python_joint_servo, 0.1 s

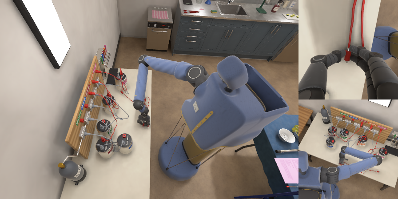R joints 50 59 -90 126 -72 -36 -8, 426 -302 22, 0 0 -100, -93 36 0, 9, tips 0 -18 176, 15 12 177, -15 15 178. Torso joints 814. Base. Camera 657 349 1460, -21 -53 -82, -95 29 6
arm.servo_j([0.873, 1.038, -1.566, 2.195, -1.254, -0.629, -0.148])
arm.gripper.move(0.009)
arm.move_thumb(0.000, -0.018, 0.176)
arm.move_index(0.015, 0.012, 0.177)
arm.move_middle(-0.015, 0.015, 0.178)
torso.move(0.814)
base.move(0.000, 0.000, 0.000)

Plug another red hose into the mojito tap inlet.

arm.servo_j([0.889, 1.043, -1.559, 2.219, -1.283, -0.615, -0.120])
arm.gripper.move(0.000)
arm.move_thumb(0.000, 0.007, 0.164)
arm.move_index(0.015, -0.005, 0.169)
arm.move_middle(-0.015, -0.005, 0.169)
